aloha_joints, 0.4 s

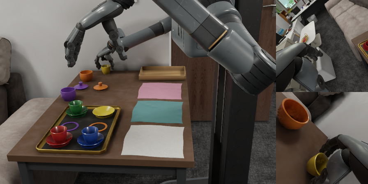R joints -24 64 -3 105 20 -51 47, 431 -580 43, -9 -23 -97, 91 -41 1, 67, tips 16 4 124, 27 88 125, 6 88 125, -13 40 67. L joints -11 67 47 132 78 -97 21, 415 442 389, 0 0 -100, -100 0 0, 96, tips 17 13 122, 29 -106 123, 6 -107 125, -18 -107 121. Torso joints 659. Base. Camera 377 1150 584, -7 -92 -38, -99 9 -4
[-0.198, 1.161, 0.813, 2.298, 1.362, -1.687, 0.370, 1.00, 0.017, 0.013, 0.122, 0.029, -0.106, 0.123, 0.006, -0.107, 0.125, -0.018, -0.107, 0.121, -0.413, 1.114, -0.052, 1.825, 0.348, -0.885, 0.824, 0.70, 0.016, 0.004, 0.124, 0.027, 0.088, 0.125, 0.006, 0.088, 0.125, -0.013, 0.040, 0.067, 0.659, 0.000, 0.000, 0.000]

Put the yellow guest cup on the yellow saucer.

[-0.198, 1.161, 0.813, 2.298, 1.362, -1.688, 0.370, 1.00, 0.017, 0.013, 0.122, 0.029, -0.106, 0.123, 0.006, -0.107, 0.125, -0.018, -0.107, 0.121, -0.414, 1.114, -0.052, 1.825, 0.348, -0.885, 0.824, 0.36, 0.016, 0.011, 0.124, 0.027, 0.079, 0.125, 0.006, 0.075, 0.125, -0.013, 0.040, 0.067, 0.659, 0.000, 0.000, 0.000]
